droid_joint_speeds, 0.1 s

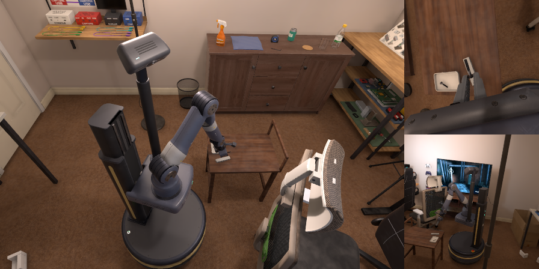R joints -57 47 108 -8 0 38, 306 378 636, 22 34 -91, 47 -86 -20, 11. Torso joints 335. Base. Camera 369 -525 1783, -16 65 -74, 96 27 4

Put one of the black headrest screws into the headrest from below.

[0.09, -0.06, 0.18, 1.26, -0.29, -1.29, 1.00, 0.000, 0.000, 0.000, 0.00]
